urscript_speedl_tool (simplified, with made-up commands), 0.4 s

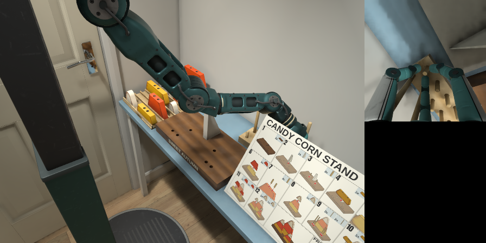R 376 720 663, 19 98 -10, -87 22 44, 22, tips 0 -19 153, 16 9 152, -17 10 152. Base. Camera 780, -1 63 78, 100 2 0

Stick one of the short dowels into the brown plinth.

speedl(in_tool([0.002, 0.001, 0.004, 0.00, 0.00, 0.00]), a=5)
rq_move(227)
set_thumb([0.000, 0.012, 0.000])
set_index([-0.008, -0.005, 0.000])
set_middle([0.008, -0.005, 0.000])
set_base([0.000, 0.000, 0.000])
